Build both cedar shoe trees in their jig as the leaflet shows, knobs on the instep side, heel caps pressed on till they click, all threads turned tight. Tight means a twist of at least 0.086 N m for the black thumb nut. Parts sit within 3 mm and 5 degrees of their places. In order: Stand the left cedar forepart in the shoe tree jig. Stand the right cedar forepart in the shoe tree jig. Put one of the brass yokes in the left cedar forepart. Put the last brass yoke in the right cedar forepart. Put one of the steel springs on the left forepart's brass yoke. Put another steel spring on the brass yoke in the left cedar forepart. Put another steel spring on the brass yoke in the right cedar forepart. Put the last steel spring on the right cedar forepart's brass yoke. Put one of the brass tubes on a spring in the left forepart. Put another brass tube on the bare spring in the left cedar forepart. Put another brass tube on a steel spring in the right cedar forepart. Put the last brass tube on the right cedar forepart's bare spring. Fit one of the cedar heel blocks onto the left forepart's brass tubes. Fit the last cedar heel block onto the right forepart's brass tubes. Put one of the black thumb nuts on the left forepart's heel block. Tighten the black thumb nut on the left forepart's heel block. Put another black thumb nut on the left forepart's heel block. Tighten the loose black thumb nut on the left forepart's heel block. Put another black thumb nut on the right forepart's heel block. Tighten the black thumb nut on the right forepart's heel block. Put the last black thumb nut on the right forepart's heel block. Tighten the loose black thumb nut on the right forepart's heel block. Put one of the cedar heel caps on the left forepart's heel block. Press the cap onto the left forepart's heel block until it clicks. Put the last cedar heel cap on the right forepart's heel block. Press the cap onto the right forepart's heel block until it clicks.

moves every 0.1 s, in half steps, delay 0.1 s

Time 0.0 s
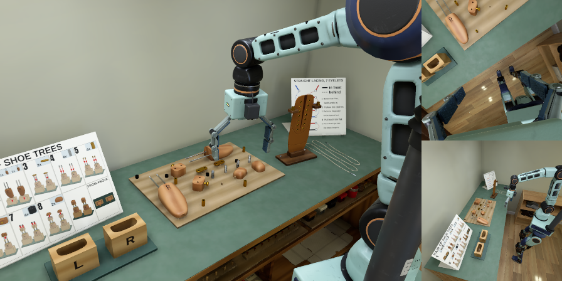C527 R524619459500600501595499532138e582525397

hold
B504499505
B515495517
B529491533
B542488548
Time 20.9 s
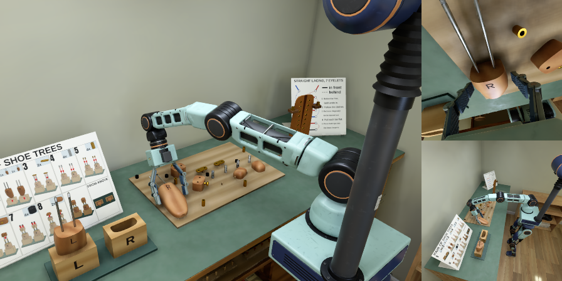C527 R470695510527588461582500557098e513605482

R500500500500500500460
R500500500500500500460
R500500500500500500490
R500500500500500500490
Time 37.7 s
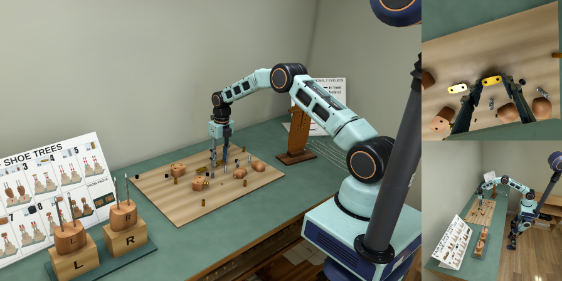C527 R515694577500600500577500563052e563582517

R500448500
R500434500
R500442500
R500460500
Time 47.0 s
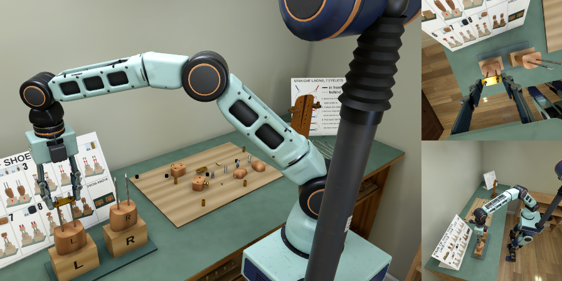C527 R410639430500600500579500562052e498556425

R500556500
R500560500
R500560500
R500550500
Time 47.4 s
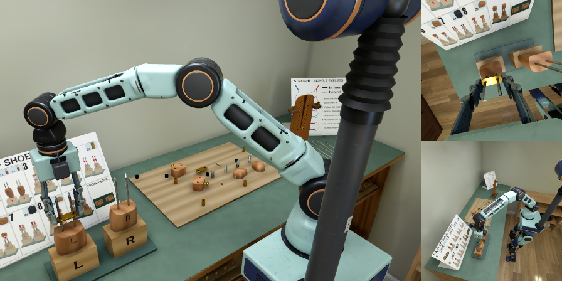C527 R410650429500600500579500561052e496558425

R500536500
R502524501500500500513
R500512500
hold
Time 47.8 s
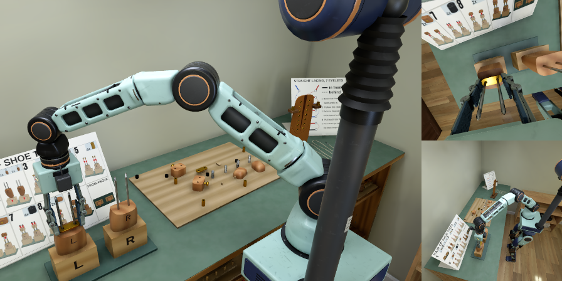C527 R410657429500600500579500561055e494560425

hold
hold
hold
R500486500
R500470500
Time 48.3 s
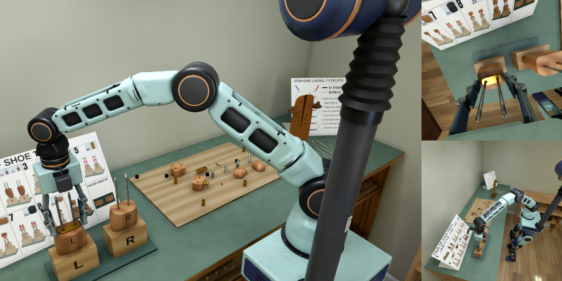C527 R410656429500600500579500561065e494560425

R500444500
R500422500
R500396500
R502386501500500500503
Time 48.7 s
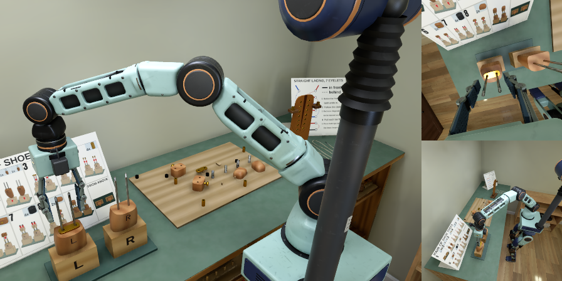C527 R410640430500600500579500561065e498556424

R507400510
R515422523
R533452554
R552474582
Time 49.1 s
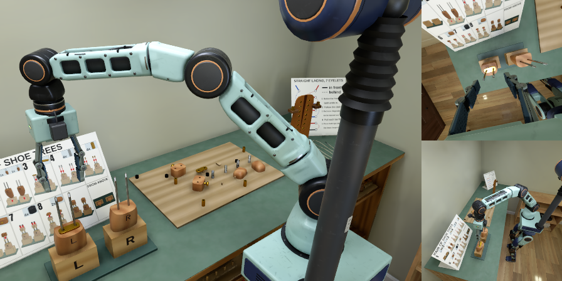C527 R414622435499600500579500561068e502551426

R565494601
R568506607
R570518611501498498500
R570524611
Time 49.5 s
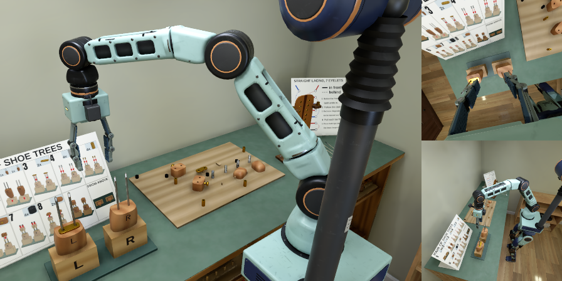C527 R429623459499600500579500562068e513543434

R570530608
R570536608
R568540607e530498544
R568542604
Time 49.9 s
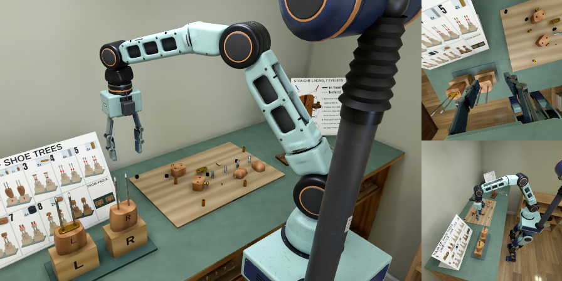C527 R442629479500600500578500562068e519541440

R566546603
R566550603
R565552601
R563552600500498500500
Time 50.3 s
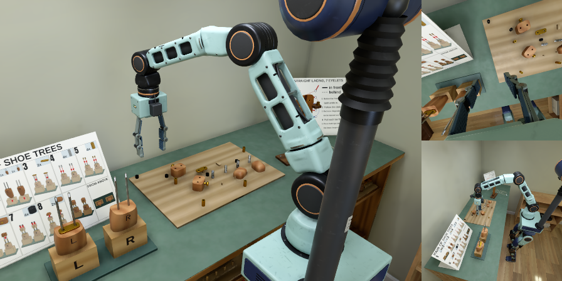C527 R459641505500600500578500562068e525544453

R563554600
R564556599
R566558600
R563558600
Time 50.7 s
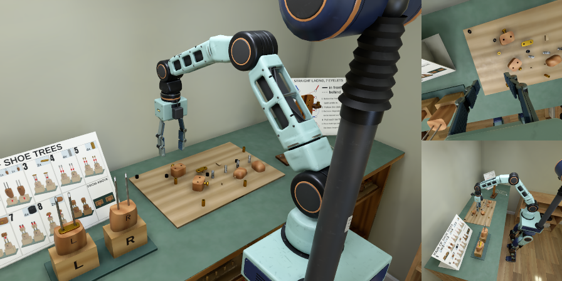C527 R473653527500600499578500563068e527552466

R561560599502500501500
R563562598
R562564595
R559566592
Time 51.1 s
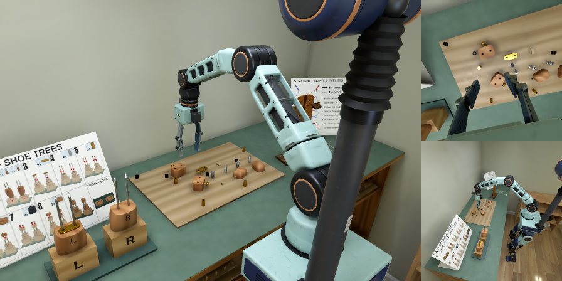C527 R485665546500600499578501563068e530561476

R550564581
R538556563
R525544538
R511530518
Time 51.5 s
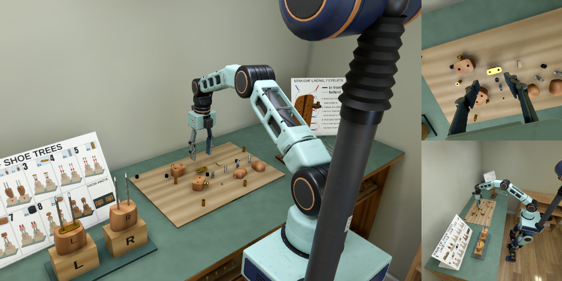C527 R496680562500600499578501563068e533579489

R501514506
hold
hold
hold
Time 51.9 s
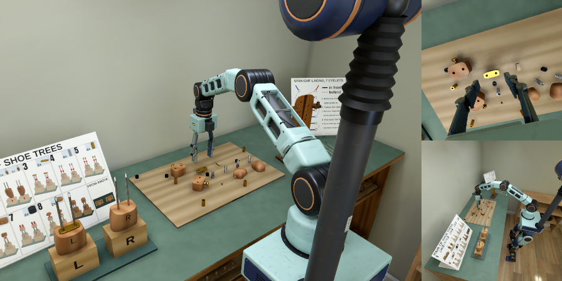C527 R496681563500600500578500563068e533580489

R500500500
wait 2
R500510500
R498526499
R498546499
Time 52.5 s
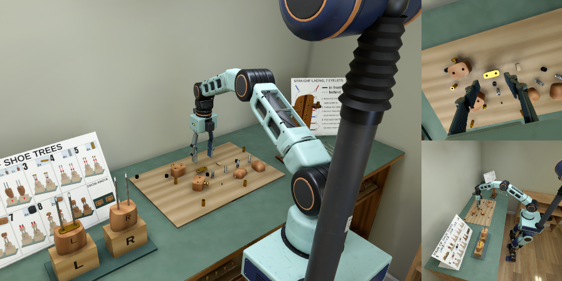C527 R496683563500600500578500563068e533581490

R498556499
R500548500
R500532500
R500516500
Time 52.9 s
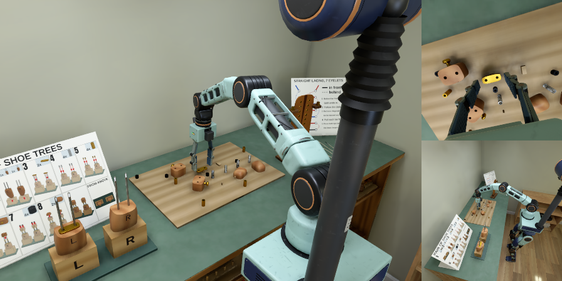C527 R496693563500600499578500563068e532586491

hold
hold
hold
R500500500502500501460
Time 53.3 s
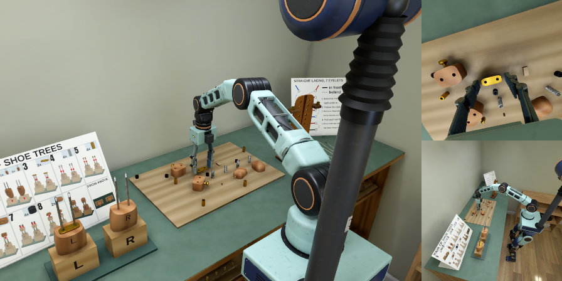C527 R496695563500600500578500563068e532587492

R500500500502500501460
R500498500500500500460
R500500500500500500460
R500500500500500500490
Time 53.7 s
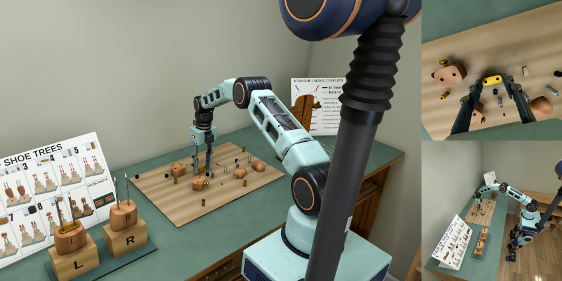C527 R496695563500600500578500563053e532586491

R500500500500500500490
R500500500500500500490
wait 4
R500488500
R498474499
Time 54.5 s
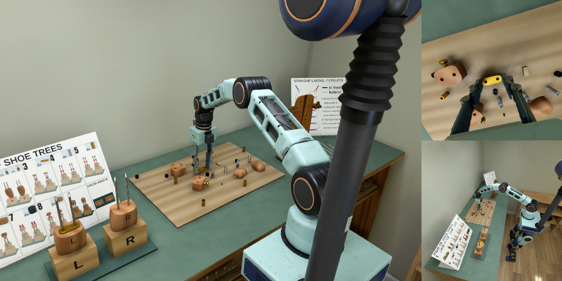C527 R496694563500600500578500563052e532586491

R496450492
R490432480
R476422455
R463424429498500499500
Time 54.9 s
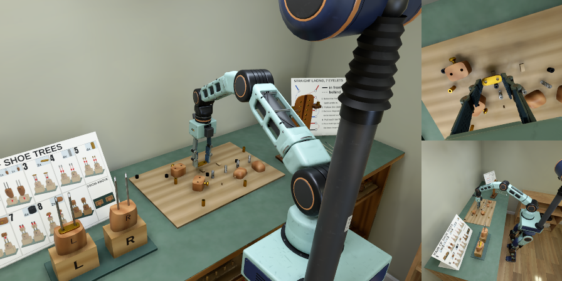C527 R495682560499600501578500563052e532574486

R454426410
R452432403
R450438402
R450440402
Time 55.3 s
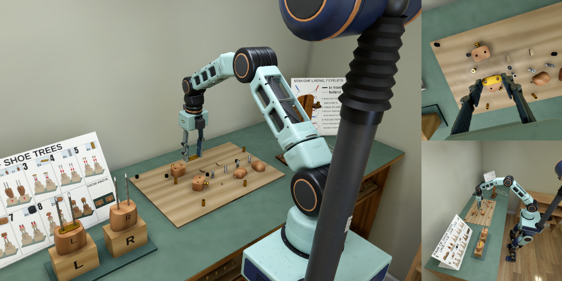C527 R486668543499600501578500563052e530560476

R450438402
R450436399498502499500
R449438401
R449440401
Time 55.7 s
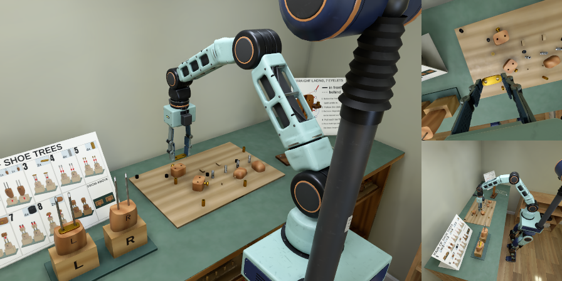C527 R473653518499600501578500562052e528545457

R450442402
R449440401
R449440401
R447442400
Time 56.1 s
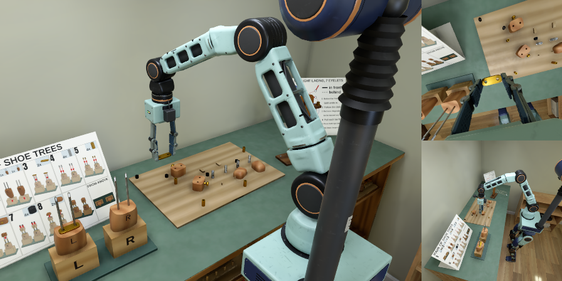C527 R462640496499600501578500562052e528538445

R447444400498502499500
R449446401
R449448401
R449452401
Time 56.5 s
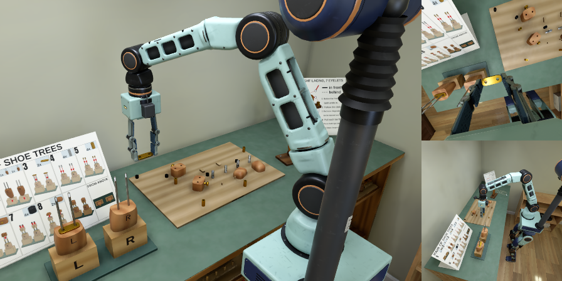C527 R451628474500600501579499561052e527535436

R456464414
R465478432
R476494455
R488506476
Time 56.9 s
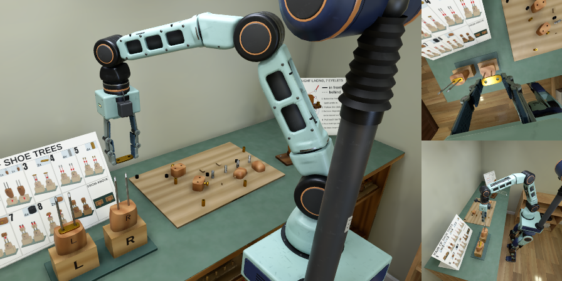C527 R442621458500600501579499561052e525535431

R494508491
R498504496
hold
hold
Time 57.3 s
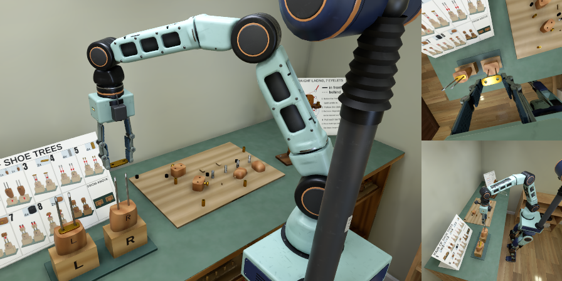C527 R440622454500600501579500561052e524536431

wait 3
R500502500
R501506498503500502500
R502508497505500504500
R502508497505500504500
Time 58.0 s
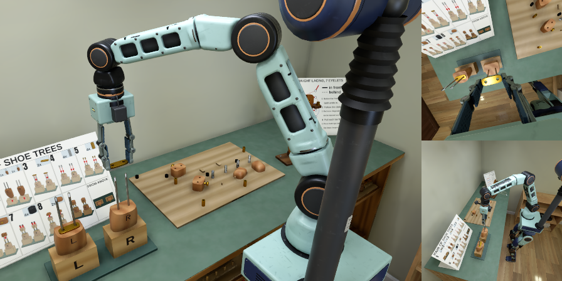C527 R440623454499600502579500561052e525535430

R502510497503500502500
R501510498504500505500
R501510498505500504500
R502508497505500504500
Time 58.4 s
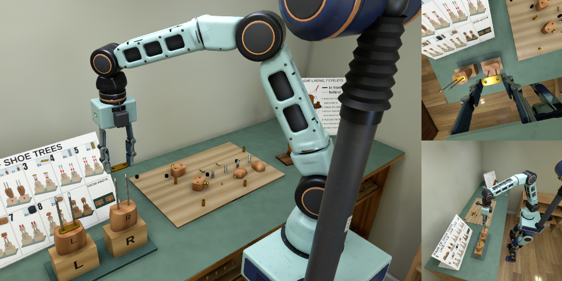C527 R441625454496600505579500561052e527534429

R501510498505500504500
R504510498503500502500
R502510497503500502500
R501510498503500502500
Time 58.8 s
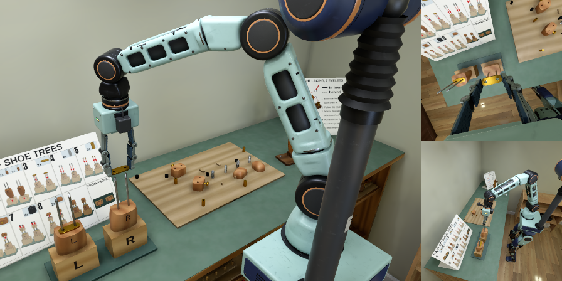C527 R441627453494599508579500561052e528533427

R500510497503500502500
R500510500
R500510500
R500510500
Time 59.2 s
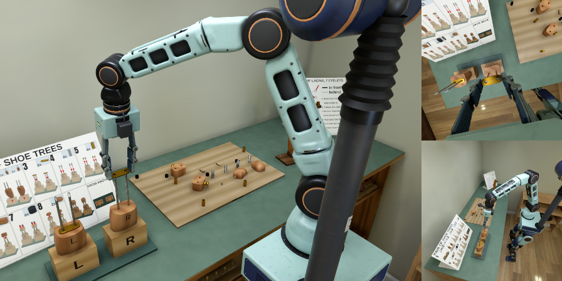C527 R441630453493599510579500561052e528533427

R501510498
R501510498
R501510498
R500510500
